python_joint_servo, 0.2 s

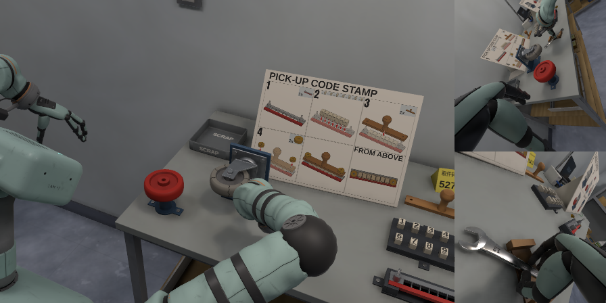R joints 130 74 -126 106 105 -94 154, 564 -360 852, 0 1 -100, 34 -94 -1, 4, tips 14 27 91, 15 51 91, 5 36 62. L joints -14 130 54 107 152 -66 9, 479 200 1056, -1 0 -100, -64 76 0, 81, tips 13 10 103, 18 -89 104, 3 -90 105. Torso joints 123. Base. Camera -156 -493 1682, 74 31 -60, 41 -91 3
right.servo_j([2.275, 1.297, -2.201, 1.855, 1.838, -1.640, 2.696])
right.gripper.move(0.004)
right.move_thumb(0.014, 0.027, 0.091)
right.move_index(0.015, 0.051, 0.091)
right.move_middle(0.005, 0.036, 0.062)
left.servo_j([-0.237, 2.267, 0.941, 1.868, 2.646, -1.152, 0.162])
left.gripper.move(0.081)
left.move_thumb(0.013, 0.010, 0.103)
left.move_index(0.018, -0.089, 0.104)
left.move_middle(0.003, -0.090, 0.105)
torso.move(0.123)
base.move(0.000, 0.000, 0.000)

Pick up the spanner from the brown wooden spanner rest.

right.servo_j([2.273, 1.296, -2.201, 1.855, 1.837, -1.637, 2.696])
right.gripper.move(0.000)
right.move_thumb(0.015, 0.029, 0.089)
right.move_index(0.016, 0.047, 0.089)
right.move_middle(0.005, 0.036, 0.059)
left.servo_j([-0.236, 2.267, 0.942, 1.868, 2.646, -1.153, 0.162])
